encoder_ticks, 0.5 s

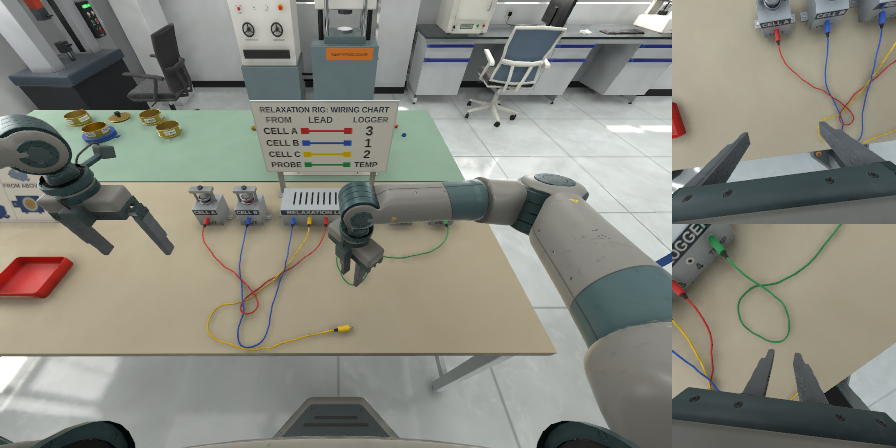R joints 73 23 -90 119 -107 91 -36, 465 -40 902, 0 0 -100, -75 -66 0, 36. L joints -33 117 17 121 101 -63 40, 463 449 1027, 0 0 -100, 0 -100 0, 128. Torso joints 766. Base. Head 0 49. Camera 133 2 1488, 66 0 -75, 0 -100 0
2883,2315,1021,3398,829,3086,1633,36,1674,3375,2244,3422,3198,1328,2501,128,766,0,0,2048,2048,2602

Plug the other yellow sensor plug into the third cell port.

2807,2249,1025,3561,782,3179,2193,36,1672,3377,2245,3422,3198,1329,2502,128,766,0,0,2048,2048,2603
